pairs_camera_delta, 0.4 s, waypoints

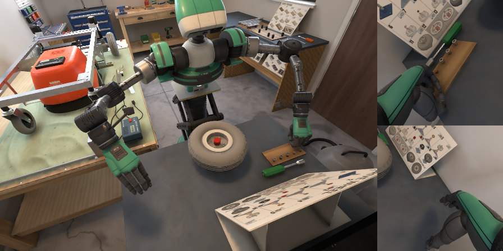R -167 160 571, 7 73 68, 73 43 -53, 95, tips 15 -8 124, 21 102 126, 4 102 125, -12 103 122, -27 100 104. L 496 87 851, 7 73 68, 11 -68 72, 2, tips 18 -33 106, 18 -57 109, 6 -43 74, -10 -41 66, -21 -39 59. Base. Camera 690, -7 -72 -69

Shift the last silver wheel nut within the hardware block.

R: position x=+0 y=+0 z=+0 grip=+1 thumb thumb_x=+0 thumb_y=-1 thumb_z=+0 index index_x=+0 index_y=+1 index_z=-1 middle middle_x=+0 middle_y=+0 middle_z=+0 little little_x=+0 little_y=+1 little_z=-1 | L: position x=+0 y=+0 z=+0 grip=-2 thumb thumb_x=+0 thumb_y=-4 thumb_z=-2 index index_x=+1 index_y=+4 index_z=-3 middle middle_x=+0 middle_y=+0 middle_z=-5 ring ring_x=+0 ring_y=+0 ring_z=-4 little little_x=+1 little_y=+0 little_z=-4 | base forward=+0 left=+0 turn_left=+0.0
